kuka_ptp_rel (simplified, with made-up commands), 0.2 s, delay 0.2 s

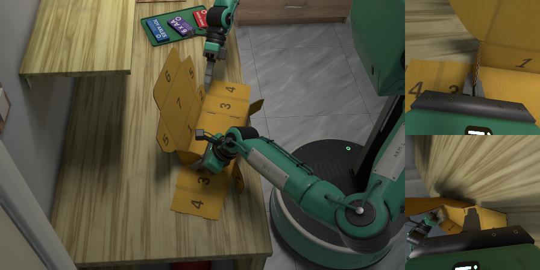R joints 92 48 -122 107 -75 18 -120, 578 -130 48, 24 66 -71, -22 -67 -71, 0. L joints 67 49 -91 106 40 -50 53, 643 192 18, 57 -22 -79, -36 -93 0, 3. Torso joints 599. Base. Camera 686 908 1048, -5 -63 -78, -100 8 0

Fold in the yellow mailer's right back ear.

R: PTP_REL {A1 -6.24, A2 -3.36, A3 8.90, A4 -8.44, A5 10.76, A6 10.83, A7 -12.23}
L: GRIP(0.0)
